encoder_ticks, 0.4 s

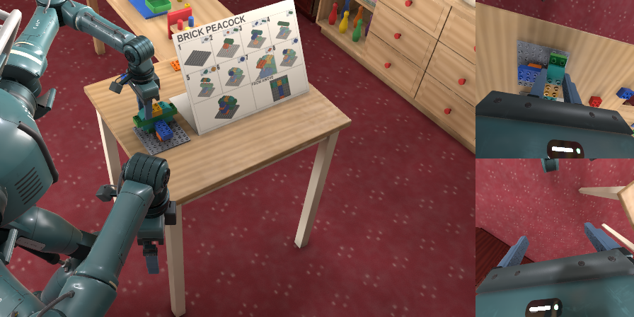R joints 109 47 -88 116 -72 98 -109, 381 -168 213, 0 0 -100, 0 100 0, 110. L joints 93 88 -94 129 89 -89 70, 320 358 84, 0 0 -100, -49 87 0, 31. Torso joints 244. Base. Camera 462 -736 1077, 8 67 -74, 100 -6 6
3285,2577,1043,3364,1233,3162,804,110,3102,3051,974,3513,3060,1038,2842,31,244,0,0,2048

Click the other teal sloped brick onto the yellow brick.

3286,2577,1043,3363,1234,3164,804,110,3105,3048,980,3512,3066,1026,2844,45,243,0,0,2048
